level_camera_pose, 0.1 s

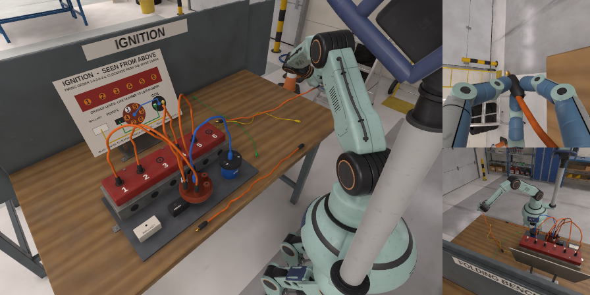R 535 605 1054, 87 49 6, -49 86 9, 12, tips 0 -15 146, 12 6 147, -12 7 147. Base. Camera 1621, 0 69 72, 100 -1 0
R634651514587549506451586509012t500500500i500500500m500500500 B500500500

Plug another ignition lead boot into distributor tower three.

R634638516586551506449585515000t500513493i479489486m520489487
